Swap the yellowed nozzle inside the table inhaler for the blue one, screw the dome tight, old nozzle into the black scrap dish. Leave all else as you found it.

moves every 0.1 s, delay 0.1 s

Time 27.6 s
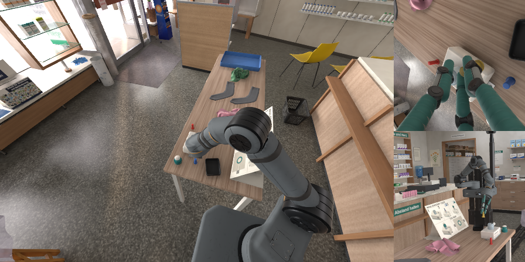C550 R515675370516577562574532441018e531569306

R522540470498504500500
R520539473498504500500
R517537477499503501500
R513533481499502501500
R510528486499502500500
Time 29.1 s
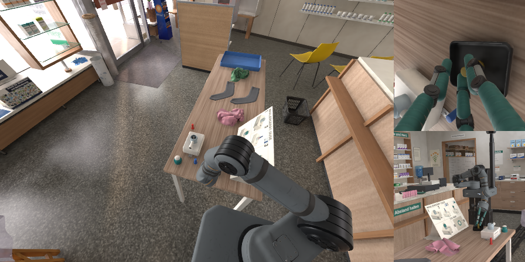C550 R526702355520578559569531435033e526588302

hold
hold
R500499500
R500489500
R497480499500498500500
R486481498500495500500
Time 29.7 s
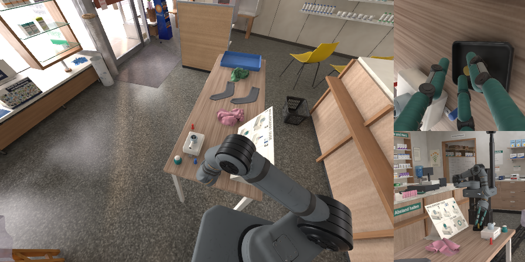C550 R526699355520578559569531435034e527586302

R475488497500491500500
R466494497500488500500
R462498497500485500500
R462501497501485500500
R466502497501487500500e485503499
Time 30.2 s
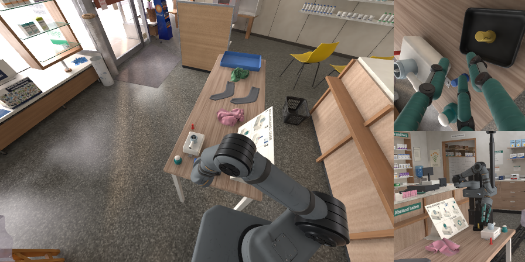C550 R509695353506578562583531453034e524582298

R472503497501490500500e485504500
R479504498501493500500e489505499
R489503499
hold
R500500500
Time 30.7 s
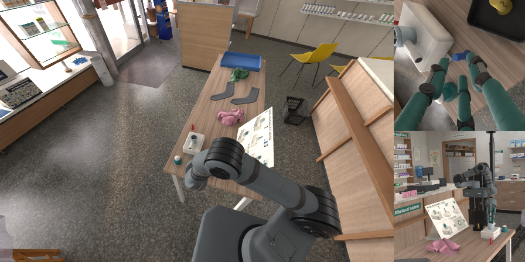C550 R500697352499577564587532463034e518584298

hold
R500501501
R500506509
R499512517
R498514520
R499513519
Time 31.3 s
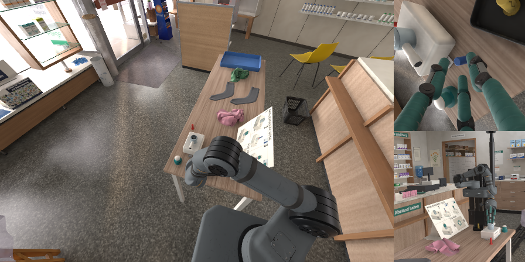C550 R499701358499577563587531462034e518589302

R500509515
R500506510
R499503505
hold
hold
